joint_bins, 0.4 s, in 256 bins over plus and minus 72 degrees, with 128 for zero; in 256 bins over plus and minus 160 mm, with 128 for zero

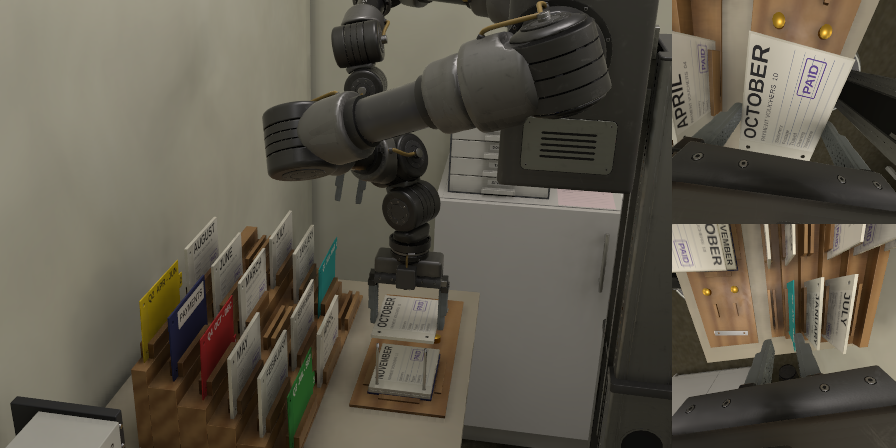R joints 95 32 -117 129 -64 -20 -99, 416 -203 259, 13 8 -99, 97 19 14, 28. L joints 69 -10 -119 107 -71 -27 118, 271 -10 115, 0 0 -100, -100 -1 0, 104. Torso joints 932. Base. Camera 101 1290 830, 21 -90 -38, -98 -22 0

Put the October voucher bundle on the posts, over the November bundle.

128 128 128 128 128 128 128 65 127 132 127 131 129 125 127 223 128 128 128 128
